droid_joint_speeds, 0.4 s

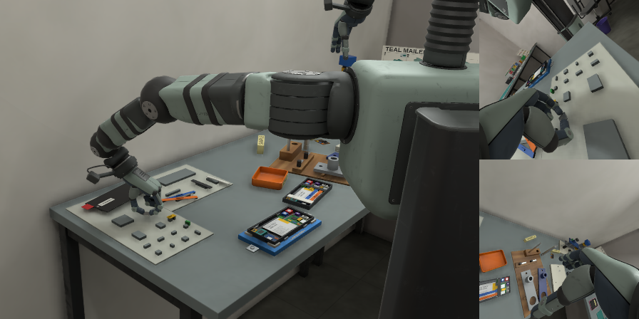R joints 142 -2 57 75 61 -22 -11, 562 12 402, 0 0 -100, 100 0 0, 81, tips 13 -10 103, 18 89 104, 3 90 105, -11 90 102. L joints 83 51 22 38 -10 -86 -144, 412 485 17, -3 -7 -100, 28 96 -8, 5, tips 15 -25 91, 16 -49 92, 6 -36 57, -8 -34 51. Torso joints 822. Base. Camera -673 388 618, 92 -10 -38, -9 -99 5

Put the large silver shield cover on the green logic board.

[0.00, 0.00, 0.00, -0.01, 0.00, 0.00, 0.00, 0.00, 0.000, 0.000, 0.000, 0.000, 0.000, 0.000, 0.000, 0.000, 0.000, 0.000, 0.000, 0.000, 0.93, -0.23, -0.82, 1.20, -0.17, 0.61, 0.15, 1.00, 0.000, 0.000, 0.000, 0.000, 0.000, 0.000, 0.000, 0.000, 0.000, 0.000, 0.000, 0.000, 0.000, 0.000, 0.000, 0.000]
